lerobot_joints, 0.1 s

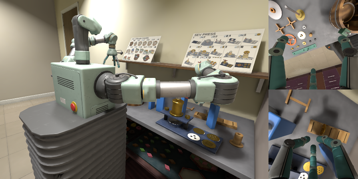R joints 102 68 -93 94 -124 95 -81, 553 -455 923, 36 -3 -93, -18 -98 -4, 21, tips 0 -19 147, 16 10 147, -16 10 146. L joints 133 42 -114 80 -106 127 -100, 502 308 1094, 0 0 -100, 0 -100 0, 142, tips 0 82 147, 71 -41 147, -71 -41 147. Torso joints 248. Base. Camera -304 -548 1213, 77 57 -28, 60 -80 4
{"right_j1.pos": 101.9, "right_j2.pos": 67.5, "right_j3.pos": -93.0, "right_j4.pos": 93.5, "right_j5.pos": -124.3, "right_j6.pos": 95.0, "right_j7.pos": -81.3, "right_grip.pos": 15, "right_thumb_x.pos": 0.0, "right_thumb_y.pos": -18.7, "right_thumb_z.pos": 146.5, "right_index_x.pos": 16.1, "right_index_y.pos": 9.6, "right_index_z.pos": 146.5, "right_middle_x.pos": -16.0, "right_middle_y.pos": 9.6, "right_middle_z.pos": 146.2, "left_j1.pos": 133.1, "left_j2.pos": 41.8, "left_j3.pos": -114.2, "left_j4.pos": 80.3, "left_j5.pos": -105.6, "left_j6.pos": 126.9, "left_j7.pos": -100.4, "left_grip.pos": 100, "left_thumb_x.pos": 0.0, "left_thumb_y.pos": 82.0, "left_thumb_z.pos": 146.6, "left_index_x.pos": 71.1, "left_index_y.pos": -41.1, "left_index_z.pos": 146.5, "left_middle_x.pos": -71.1, "left_middle_y.pos": -41.0, "left_middle_z.pos": 146.5, "t1.pos": 247.8, "forward.pos": 0.0, "left.pos": 0.0, "turn_left.pos": 0.0}

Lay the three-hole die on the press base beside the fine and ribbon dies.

{"right_j1.pos": 103.9, "right_j2.pos": 57.6, "right_j3.pos": -99.5, "right_j4.pos": 80.0, "right_j5.pos": -128.9, "right_j6.pos": 99.9, "right_j7.pos": -94.4, "right_grip.pos": 15, "right_thumb_x.pos": 0.0, "right_thumb_y.pos": -18.8, "right_thumb_z.pos": 146.5, "right_index_x.pos": 16.2, "right_index_y.pos": 9.6, "right_index_z.pos": 146.5, "right_middle_x.pos": -16.1, "right_middle_y.pos": 9.5, "right_middle_z.pos": 146.1, "left_j1.pos": 133.2, "left_j2.pos": 41.9, "left_j3.pos": -114.1, "left_j4.pos": 80.4, "left_j5.pos": -105.6, "left_j6.pos": 126.9, "left_j7.pos": -100.3, "left_grip.pos": 100, "left_thumb_x.pos": 0.0, "left_thumb_y.pos": 82.0, "left_thumb_z.pos": 146.6, "left_index_x.pos": 71.1, "left_index_y.pos": -41.1, "left_index_z.pos": 146.5, "left_middle_x.pos": -71.1, "left_middle_y.pos": -41.0, "left_middle_z.pos": 146.5, "t1.pos": 247.8, "forward.pos": 0.0, "left.pos": 0.0, "turn_left.pos": 0.0}
